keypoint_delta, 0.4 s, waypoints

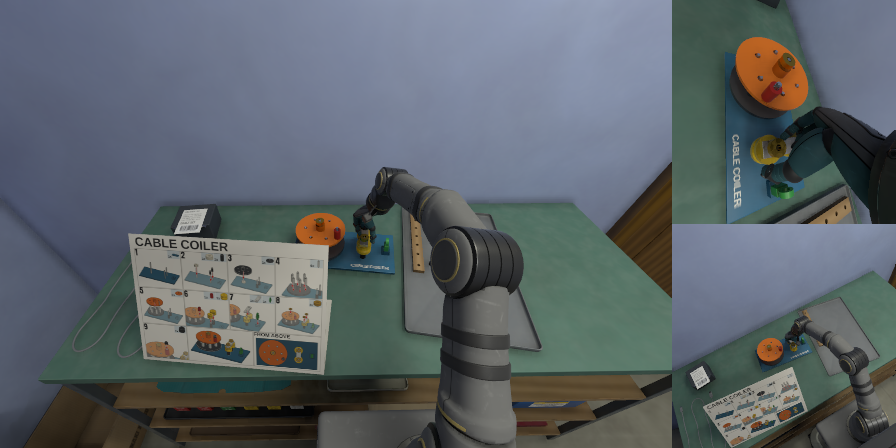R 86 567 569, 15 97 -21, -57 26 78, 28, tips 13 11 105, 13 67 106, 5 37 62. Base. Camera 674, 0 68 74, 100 0 0

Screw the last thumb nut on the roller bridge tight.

R526499491497501504503499497t500500500i500499500m501500500 B500500500
